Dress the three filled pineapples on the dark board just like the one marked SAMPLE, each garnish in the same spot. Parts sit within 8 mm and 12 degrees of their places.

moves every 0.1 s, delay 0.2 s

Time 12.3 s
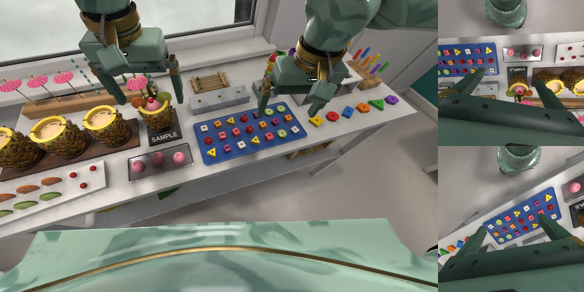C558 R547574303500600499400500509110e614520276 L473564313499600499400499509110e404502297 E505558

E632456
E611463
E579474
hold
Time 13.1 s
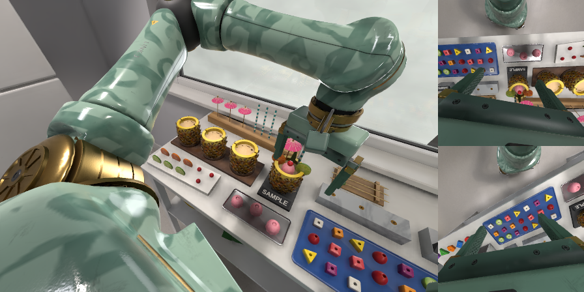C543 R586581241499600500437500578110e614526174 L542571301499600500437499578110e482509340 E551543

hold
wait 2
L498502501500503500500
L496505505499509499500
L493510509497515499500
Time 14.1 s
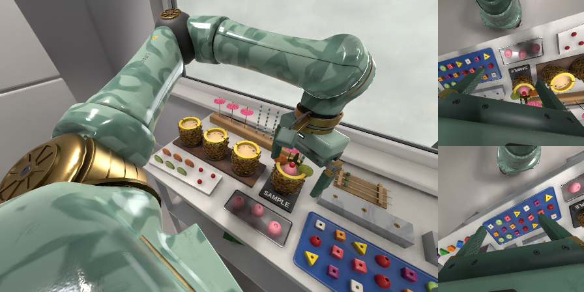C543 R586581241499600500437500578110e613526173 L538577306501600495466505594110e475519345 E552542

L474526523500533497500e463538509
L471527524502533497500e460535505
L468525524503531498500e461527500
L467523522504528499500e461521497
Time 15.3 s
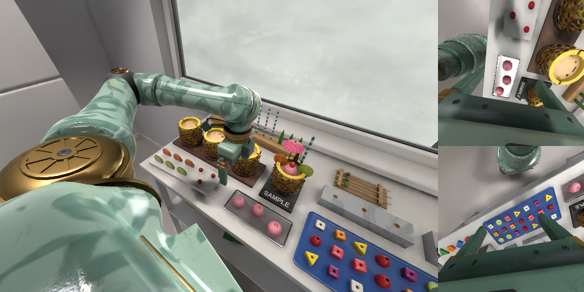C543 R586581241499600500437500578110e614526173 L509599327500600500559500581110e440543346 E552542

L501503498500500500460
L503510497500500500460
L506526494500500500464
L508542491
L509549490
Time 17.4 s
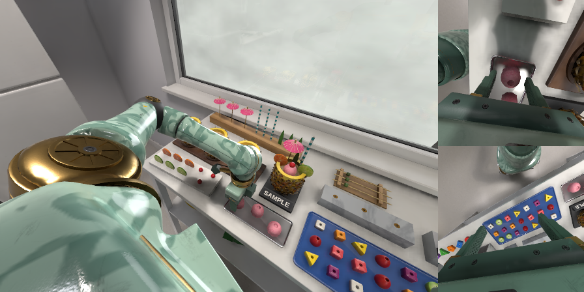C543 R586581241499600500437500578110e614526173 L515636321500600500559500581060e450560345 E552542

L500499500
hold
hold
hold
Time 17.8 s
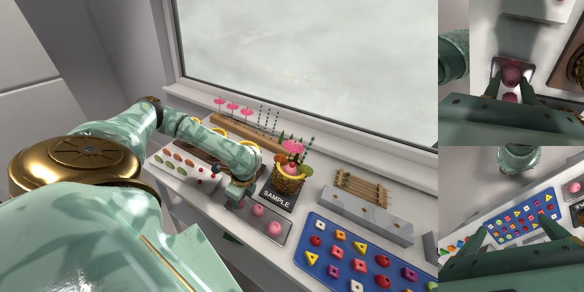C543 R586581241499600500437500578110e614526173 L515636321500600500559500581038e450560345 E552542

L500493500
L500484500
L499471501
L500460504
L502456511
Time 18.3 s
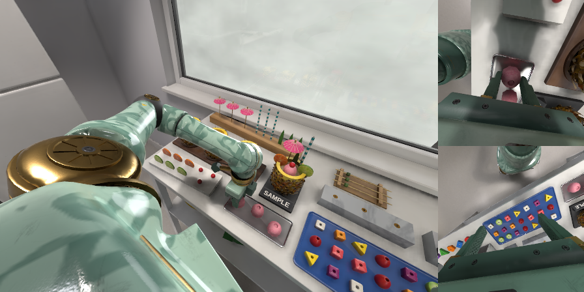C543 R586581241499600500437500578110e613526173 L515631321500600500559500581038e449557346 E552542

L503456520
L505461530
L507468537
L508477543
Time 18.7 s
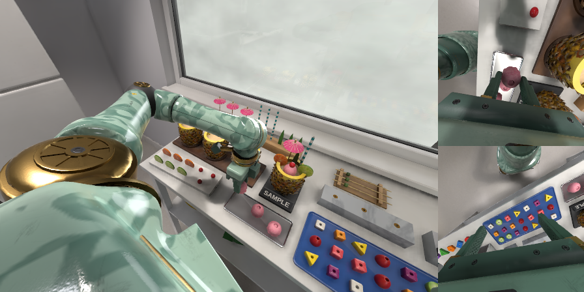C543 R586581241499600500437500578110e614526173 L516613328500600500559500581038e446549347 E552542

L509484546
L509491546
L508496543
L506499532
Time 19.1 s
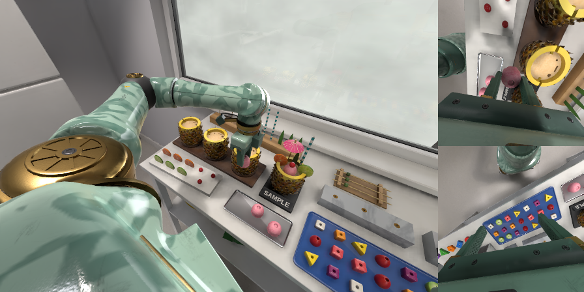C543 R586581241499600500437500578110e614526173 L520604347500600499559501581038e448546348 E552542

L504500520
L502500509
hold
hold
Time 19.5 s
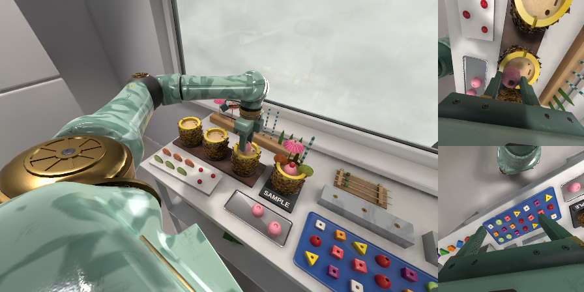C543 R586581241499600500437500578110e613526173 L522603359500600499559501581038e451546348 E552542

hold
hold
L499507500
L499514500
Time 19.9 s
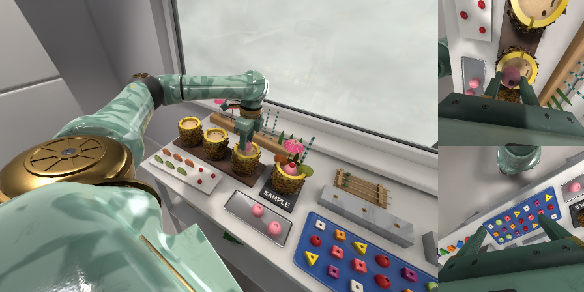C543 R586581241499600500437500578110e614526173 L522603359500600500559500581038e451546348 E552542

L499516500501501500500
L500514500501501500509
L500508500500500500500
hold
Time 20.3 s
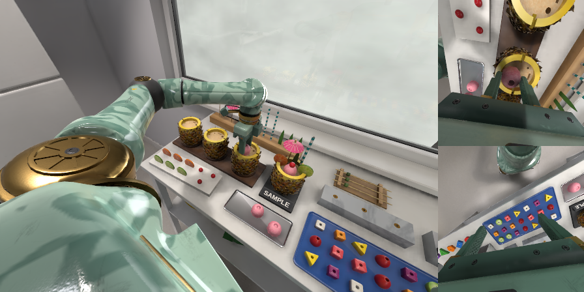C543 R586581241499600500437500578110e614526173 L522610359500600500559500581043e451549348 E552542

hold
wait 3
L499493499
L499484499
L500471499
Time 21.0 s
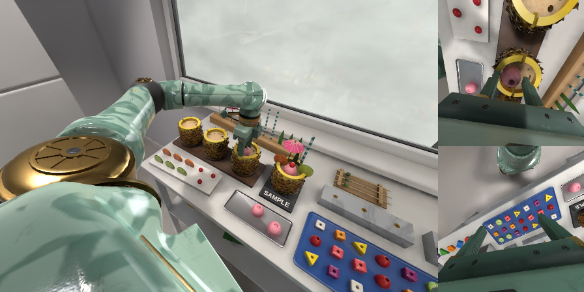C543 R586581241499600500437500578110e614526173 L522610359500600500559500581047e451549348 E552542

L500464497500500500512
L503481483
L506505468
L508521460
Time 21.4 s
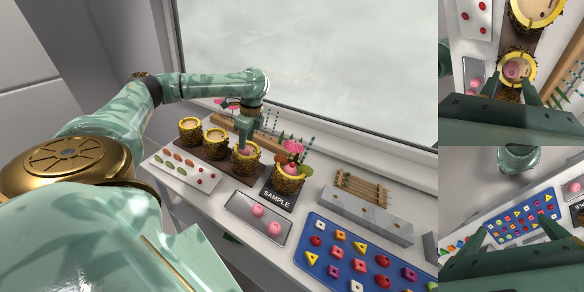C543 R586581241499600500437500578110e614526173 L522600359500600500559500581047e450545348 E552542

L508526459
L507528459
L507529459
L508529460e517512499
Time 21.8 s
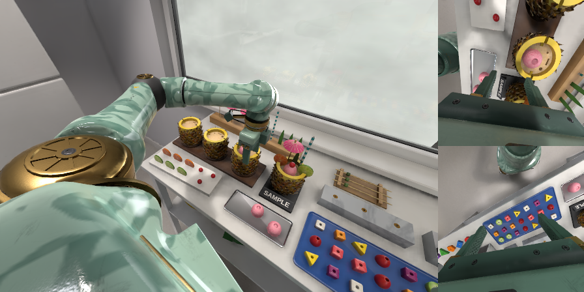C543 R586581241499600500437500578110e613526173 L525607341500600500559500581059e454549348 E552542

L508529460
L507528461
L506525464
L505518474500499500500
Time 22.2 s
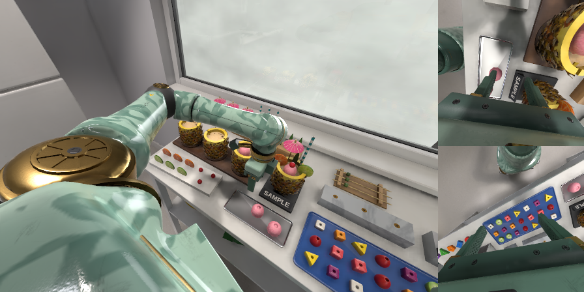C543 R586581241499600500437500578110e613526173 L529621323500600500559500581059e463556347 E552542

L503511484
L501505492
hold
hold
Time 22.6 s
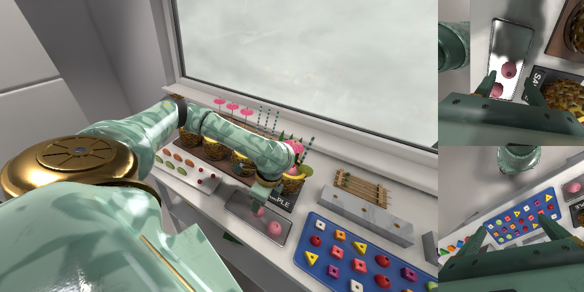C543 R586581241499600500437500578110e613526174 L531628314499600501558500581059e468560346 E552542

hold
hold
L499508500
L498516500
L499520500
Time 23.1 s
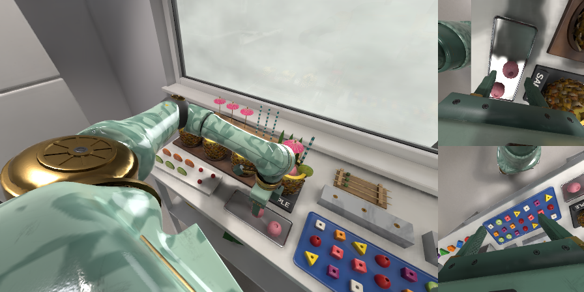C543 R586581241499600500437500578110e613526173 L531628313500600500558500581059e468560346 E552542

L500518500
L500511500
hold
hold
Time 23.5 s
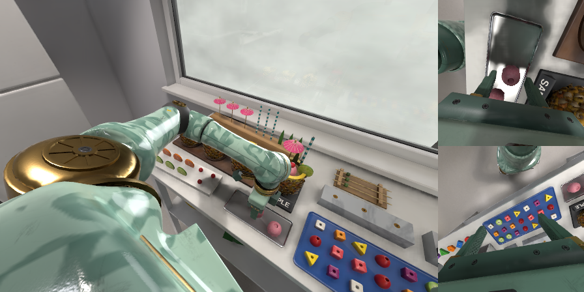C543 R586581241499600500437500578110e613526173 L530636313499600500558500581059e468564345 E552542

L499499500500500499476
hold
hold
hold
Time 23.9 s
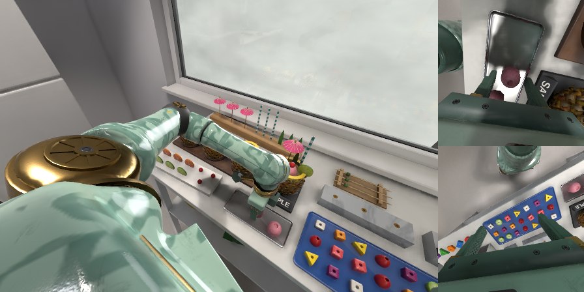C543 R586581241499600500437500578110e613526173 L530636313500600500558500581043e467564345 E552542

hold
hold
L500491500
L499481501
L494469508
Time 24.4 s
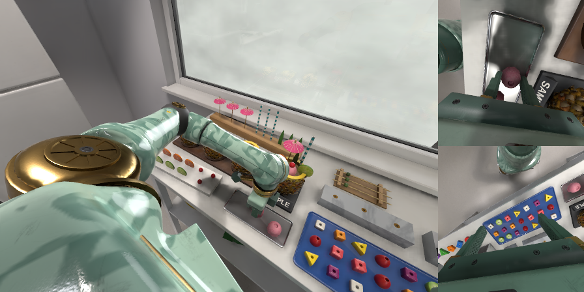C543 R586581241499600500437500578110e614526173 L530635313500600500558500581039e467564345 E552542

L488461517
L481464528
L476472538
L473477543
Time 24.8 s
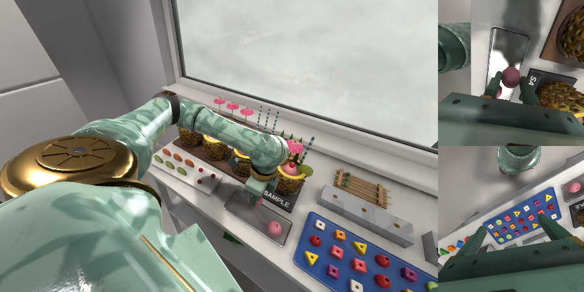C543 R586581241499600500437500578110e613526174 L526621321501600500558499581039e459555348 E552542

L472478545
L472480544
L472480544
L472481545
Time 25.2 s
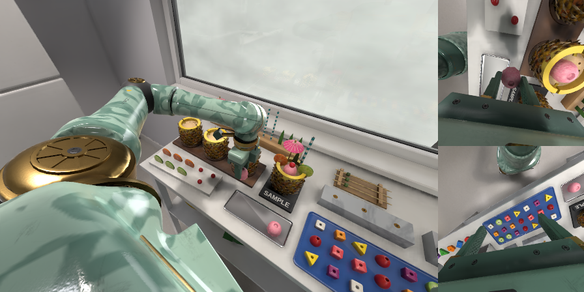C543 R586581241499600500437500578110e614526173 L515612337500600500558500581039e446549347 E552542

L473484545
L474488546
L474491548
L475495548
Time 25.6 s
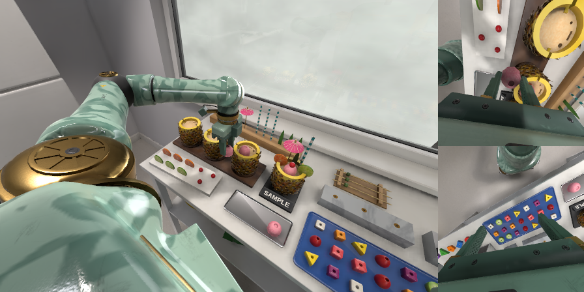C543 R586581241499600500437500578110e614526173 L502604360500600499558500581039e432544343 E552542

L477499545
L483502535
L490502522
L496501510
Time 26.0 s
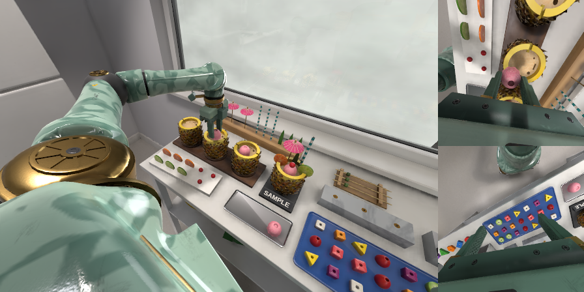C543 R586581241499600500437500578110e614526173 L492604378500600499558501581039e430543342 E552542

hold
hold
hold
hold
L500506499
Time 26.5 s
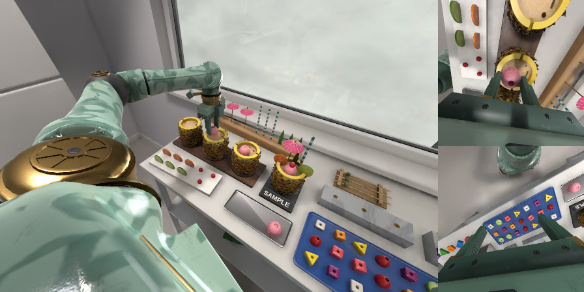C543 R586581241499600500437500578110e614526173 L491604381500600500558500581039e430543343 E552542

L501513499500501500500
L501515499
L500514500501500500510
L499508500501500500509
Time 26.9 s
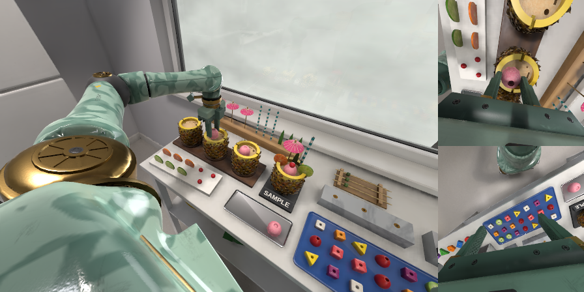C543 R586581241499600500437500578110e614526173 L491608381500600500559500581039e431544343 E552542

L499503499
hold
hold
hold
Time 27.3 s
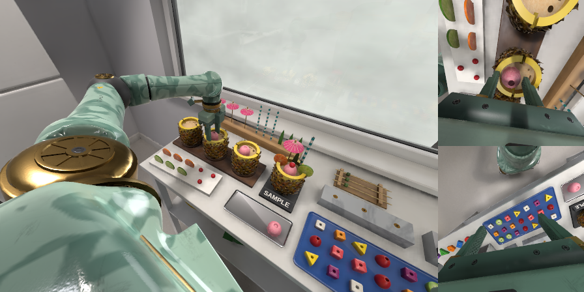C543 R586581241499600500437500578110e614526173 L491611381500600501559500581048e431545343 E552542

L500492500
L500482500
L500468499
L501460496499500500512
L507468486
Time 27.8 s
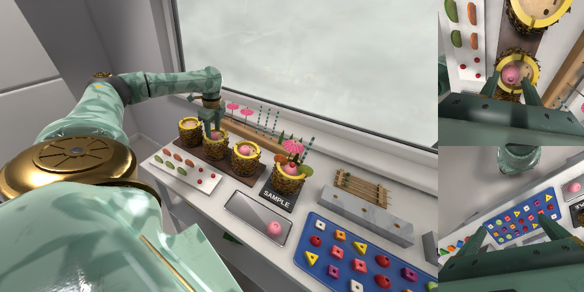C543 R586581241499600500437500578110e614526173 L491603381500600501559499581048e430543343 E552542

L515482475
L521498464
L525508458
L526513456e510502504
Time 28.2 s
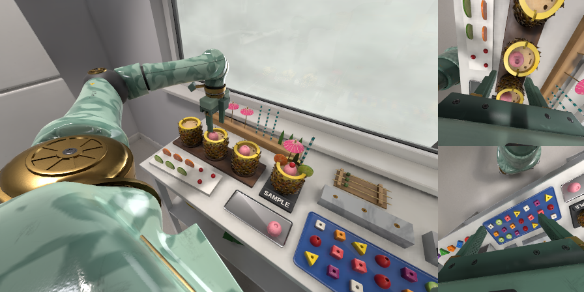C543 R586581241499600500437500578110e614526173 L497595371500600500559500581060e431542343 E552542

L526513456e514503505
L526514456e518505506
L526516456e523505507
L526517457e526507507
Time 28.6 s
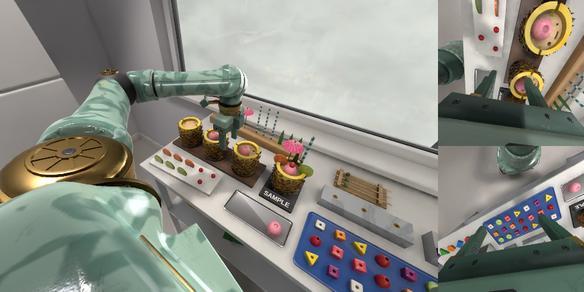C543 R586581241499600500437500578110e614526174 L509601352500600500559500581060e437544345 E552542

L525517457e528510506
L525519457e533514504
L525520458e535514503
L524522459
